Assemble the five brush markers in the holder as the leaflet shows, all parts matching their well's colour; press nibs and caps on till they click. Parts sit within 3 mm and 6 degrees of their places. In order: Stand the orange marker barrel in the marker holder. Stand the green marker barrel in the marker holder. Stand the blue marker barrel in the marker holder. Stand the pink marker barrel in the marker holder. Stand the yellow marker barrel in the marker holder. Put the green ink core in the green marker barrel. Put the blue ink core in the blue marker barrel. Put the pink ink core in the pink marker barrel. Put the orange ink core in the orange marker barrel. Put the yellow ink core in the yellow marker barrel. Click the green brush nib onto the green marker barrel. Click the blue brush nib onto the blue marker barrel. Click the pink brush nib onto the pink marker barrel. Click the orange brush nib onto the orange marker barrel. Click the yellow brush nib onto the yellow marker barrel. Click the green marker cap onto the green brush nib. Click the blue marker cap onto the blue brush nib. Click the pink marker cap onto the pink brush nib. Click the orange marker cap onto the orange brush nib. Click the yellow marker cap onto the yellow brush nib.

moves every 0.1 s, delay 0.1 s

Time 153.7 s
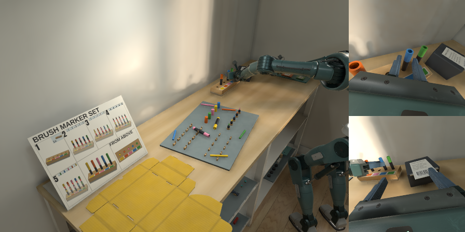C532 R650667683412518545546500589110e762630630 L596674675476535591597499526029e617614562

L503492480498502499500
L502489472497505499500
L499490467495509499500
L496491465492513499500
L493494466490515499500
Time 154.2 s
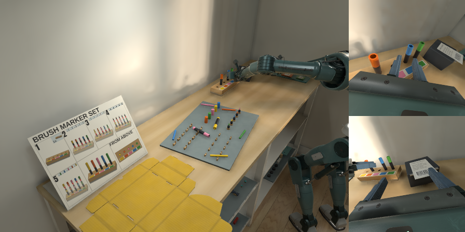C532 R650667683412517545545500589110e762630630 L597670663483539590598499519029e613610549

L491497465490516500500
L489499465489517500500
L490499466489517500500
L491499466490517501500
L490501466490517502500
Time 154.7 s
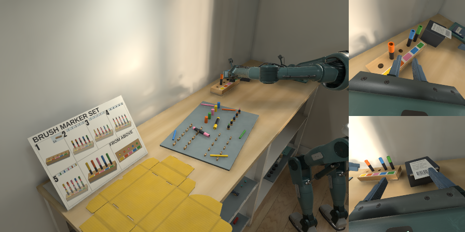C532 R650667683412518545546500589110e762630630 L592668645509556582599499490029e612614532

L490501466490517502500
L489501466490517503500
L489502466490517503500
L489502467490516504500
L489502467490516505500
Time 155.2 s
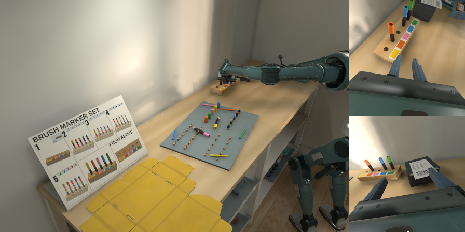C532 R650667683412517545546500589110e762630630 L586669627529570565592500460029e612614530

L488502466490517505500
L488502467491517506500
L487502467491516507500
L487502466492516507500
L487502467492517507500
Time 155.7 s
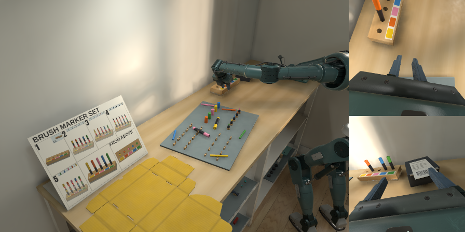C532 R650667683412518545546500589110e762630630 L581669611537582545578500437029e612613532

L486502467493517508500
L486502467493517508500
L485502466494516508500
L485503467494516509500
L485503468495516510500
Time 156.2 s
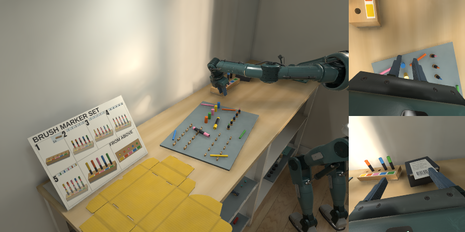C532 R650667683412517545546500589110e762630630 L572670591534592521552500415029e612612532

L485502468495517510500
L484502468496517510500
L484503468497516510500
L484503468497516510500
L484502469498517510500
